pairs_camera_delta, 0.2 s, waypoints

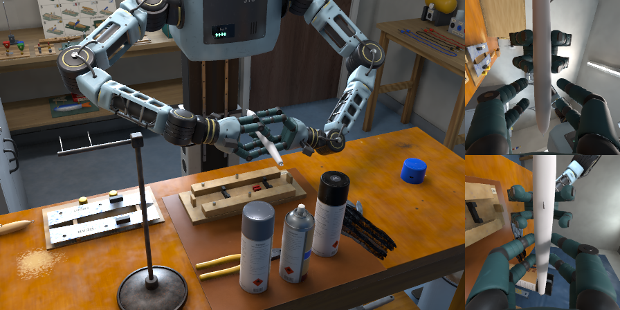R 80 -37 1188, 91 12 40, 31 -84 -45, 18, tips 19 -16 131, 19 18 131, -19 16 131, -19 -16 131. L 71 -70 1240, -90 -16 -41, 35 -83 -44, 42, tips 19 29 131, 19 -29 131, -19 -29 131, -19 29 131. Base. Camera 824, 2 -84 -55

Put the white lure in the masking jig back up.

R: position x=+0 y=+0 z=+0 rotation rx=+0.1 ry=+0.0 rz=+0.1 grip=-15 thumb thumb_x=+0 thumb_y=+12 thumb_z=-5 index index_x=+0 index_y=-19 index_z=-8 middle middle_x=+0 middle_y=-19 middle_z=-8 ring ring_x=+0 ring_y=+17 ring_z=-7 | L: position x=+1 y=+0 z=+1 grip=+1 thumb thumb_x=+0 thumb_y=+0 thumb_z=+0 index index_x=+0 index_y=+0 index_z=+0 middle middle_x=+0 middle_y=+0 middle_z=+0 ring ring_x=+0 ring_y=-1 ring_z=+0 | base forward=+0 left=+0 turn_left=+0.0
